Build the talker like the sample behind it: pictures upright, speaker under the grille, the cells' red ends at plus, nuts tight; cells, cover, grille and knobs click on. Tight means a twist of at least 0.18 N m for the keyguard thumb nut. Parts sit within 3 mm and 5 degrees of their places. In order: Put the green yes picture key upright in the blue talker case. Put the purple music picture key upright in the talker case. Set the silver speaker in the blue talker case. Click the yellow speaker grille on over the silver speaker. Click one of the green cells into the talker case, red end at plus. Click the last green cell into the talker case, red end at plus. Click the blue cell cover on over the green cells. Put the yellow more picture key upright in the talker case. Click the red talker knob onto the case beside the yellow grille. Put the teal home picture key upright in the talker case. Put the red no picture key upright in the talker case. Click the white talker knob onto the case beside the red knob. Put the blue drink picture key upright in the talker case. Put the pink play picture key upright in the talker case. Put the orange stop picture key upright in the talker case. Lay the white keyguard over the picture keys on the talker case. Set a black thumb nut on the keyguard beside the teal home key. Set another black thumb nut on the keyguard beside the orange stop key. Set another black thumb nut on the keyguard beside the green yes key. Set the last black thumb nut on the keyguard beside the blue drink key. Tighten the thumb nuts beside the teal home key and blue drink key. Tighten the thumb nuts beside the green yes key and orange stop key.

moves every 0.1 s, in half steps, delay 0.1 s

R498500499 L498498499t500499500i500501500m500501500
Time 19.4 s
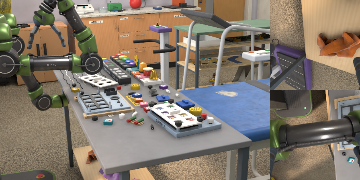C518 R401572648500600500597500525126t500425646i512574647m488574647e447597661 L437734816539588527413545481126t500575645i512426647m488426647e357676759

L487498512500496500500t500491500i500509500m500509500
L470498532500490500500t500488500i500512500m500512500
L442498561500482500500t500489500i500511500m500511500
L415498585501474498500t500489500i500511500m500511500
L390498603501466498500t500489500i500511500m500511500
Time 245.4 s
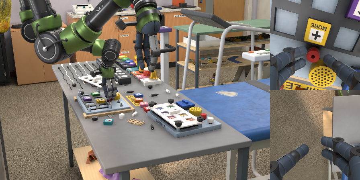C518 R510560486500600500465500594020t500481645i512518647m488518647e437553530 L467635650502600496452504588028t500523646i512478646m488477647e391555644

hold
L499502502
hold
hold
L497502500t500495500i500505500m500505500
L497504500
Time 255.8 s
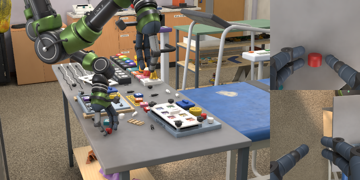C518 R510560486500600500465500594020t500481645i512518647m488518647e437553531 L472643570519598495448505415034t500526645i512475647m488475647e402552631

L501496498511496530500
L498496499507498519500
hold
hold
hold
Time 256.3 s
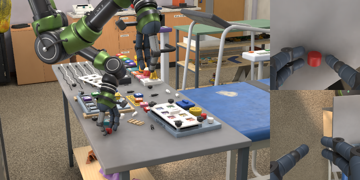C518 R510560486500600500465500594020t500481645i512518647m488518647e437553531 L472642570501600502449502414034t500526645i512475647m488475647e415546624

hold
L499502502t500496500i500505500m500506500
L499504502
Lt500496500i500505500m500506500
Lt500496500i500505500m500506500
Lt500496500i500505500m500506500
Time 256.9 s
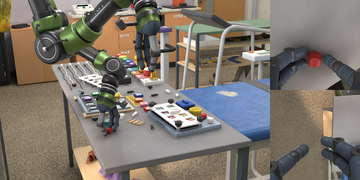C518 R510560486500600500465500594020t500481645i512518647m488518647e437553531 L472643570501600502449502414026t500522645i512479647m488480647e415546623

Lt500496500i500505500m500506500
Lt500501500i500505500m500501499
Lt500501500i500506500
Lt500496499i500502499m500504498
Lt500493498i500502499m500506499
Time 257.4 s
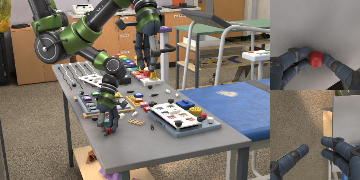C518 R510560486500600500465500594020t500481645i512518647m488518647e437553531 L472643570501600502449502414020t500521646i512485647m488484647e415546623

Lt500494498i500500498m500505499
Li500502499m500504499
Lt500496499
hold
hold
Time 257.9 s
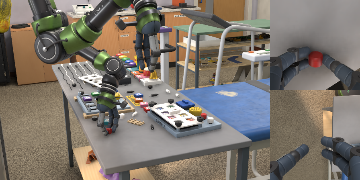C518 R510560486500600500465500594020t500481645i512518647m488518647e437553531 L472643570501600502449502414018t500519645i512484647m488485647e415546623

L496496502
L496492502
L496488502
L499488502
L499490502
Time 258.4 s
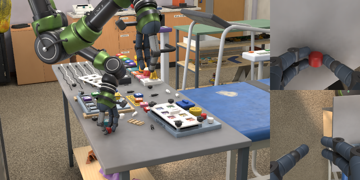C518 R510560486500600500465500594020t500481645i512518647m488518647e437553531 L472642570501600502449502414018t500519645i512484647m488485647e414547624

hold
hold
hold
L497500503496502489500
L497500503493504481500m500505498
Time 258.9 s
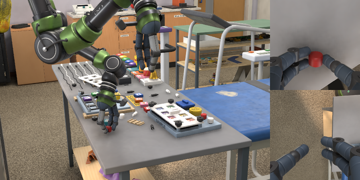C518 R510560486500600500465500594020t500481645i512518647m488518647e437553531 L472641570501600502449502414018t500519645i512484647m488485647e414547624

L495500503491504471500
L495498503489506467500
L493500502487508463500
L493500502487508460500
L493500502486508458500m500505498
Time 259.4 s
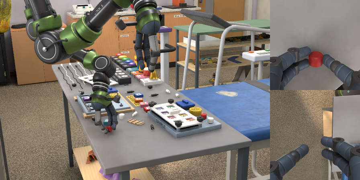C518 R509560486500600500465500594020t500481645i512518647m488518647e437553531 L472641570524597493446507416018t500520645i512484647m488485647e402552631

L495500503485508456500
L495502503484510454500
L493502505485510453500i500503499
L492502503484510454500t500495499m500506499
L493502502484510454500
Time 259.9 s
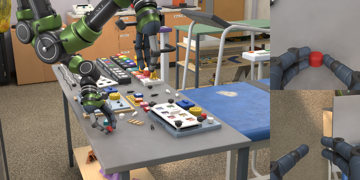C518 R510560486500600500465500594020t500481645i512518647m488518647e437553530 L472641570550584481444514418018t500520645i512484647m488485647e388556639

L496502502485508456500m500506498
L496504502487508457500
L495504503487508460500
L496502505487508463500
L496502505489506467500
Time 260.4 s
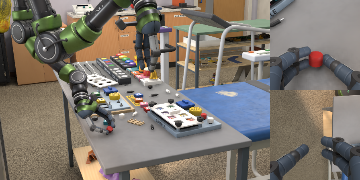C518 R510560486500600500465500594020t500481645i512518647m488518647e438553530 L472642570574559467445523420018t500520645i512485647m488485647e382556643

L497502503491506471500
L497504503494504479500
L499504502
L499506502
hold
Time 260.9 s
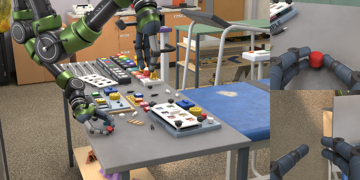C518 R510560486500600500465500594020t500481645i512518647m488518647e438553530 L472643571581544461447528420018t500520645i512485647m488485647e382556643

L497502500
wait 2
Lt500496499i500502499m500505498
L499498502t500499500i500501500m500502500
Lt500501500i500499500m500499500
Lt500502500i500498500m500498500
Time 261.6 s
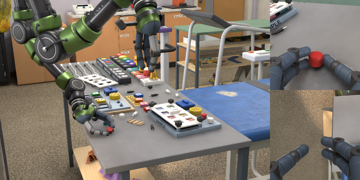C518 R510560486500600500465500594020t500481645i512518647m488518647e437553530 L472643570581544461447528420018t500520646i512484647m488485647e383556643

L497498500t500504500i500496500m500497500
Lt500505500i500495500m500496500
Lt500508500i500492500m500492500
Lt500508500i500494500
Lt500507500
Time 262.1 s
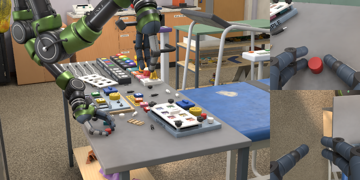C518 R510560486500600500465500594020t500481645i512518647m488518647e438553530 L472643570581544461447528420028t500524645i512479647m488480647e383556643

Lt500506500
hold
Lt500506501i500499500m500499500
L497500500502498504500
L497498500504496511500
L497498500506494521500
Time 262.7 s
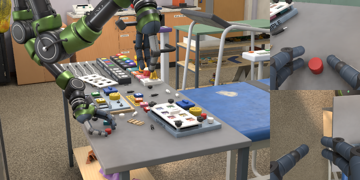C518 R510560486500600500465500594020t500481645i512518647m488518647e438553530 L472642570581545462447527420037t500529645i512474647m488474647e382556643

L497496500506492529500t500505501
L498496499510488540500t500504501
L498494499513484549500
L500494500517480557500t500502501
L499496502517478560500
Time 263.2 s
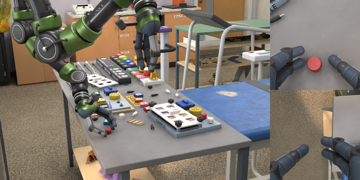C518 R510560486500600500465500594020t500481645i512518647m488518647e438553530 L472642570568568472447519417040t500532646i512474647m488474647e382556643

L502496501517478563500t500499500
L500498500517478563500
L500500500517478563500t500498500
L500502500516480558500t500498500
L503500500515482553500
